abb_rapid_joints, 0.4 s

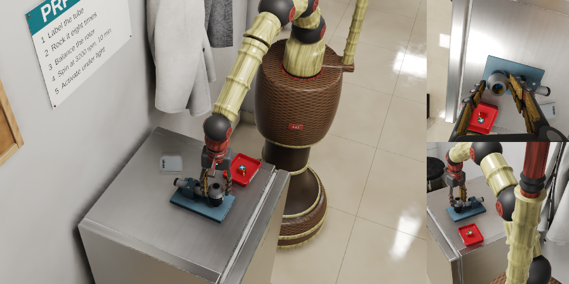R joints 23 38 23 66 0 53 159, 687 -282 100, 0 0 -100, -4 -100 0, 61. Torso joints 271. Base. Camera 1717 -182 1336, -71 -8 -70, -12 99 2
MoveAbsJ [23.4,38.3,23.1,65.8,0.2,52.7,158.5], vmax, fine, tool0;
g_MoveTo 61.0;
Set_torso [271.2];
Set_base [0.0,0.0,0.0];

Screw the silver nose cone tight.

MoveAbsJ [23.5,38.1,23.2,65.9,0.5,52.6,106.9], vmax, fine, tool0;
Set_base [0.0,0.1,0.0];
